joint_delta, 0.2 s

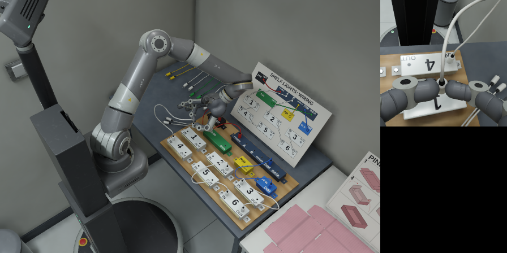R joints -26 51 -50 97 -104 -126 104, 441 -18 974, -68 28 -67, 22 96 18, 6, tips 0 -17 158, 30 94 177, 0 12 161, -30 94 176. Torso joints 752. Base. Camera -218 -824 2187, 40 51 -76, 78 -62 0

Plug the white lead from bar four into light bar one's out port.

R527529503461497466581494t500515490i500500500m500476483r500500500 B500500500
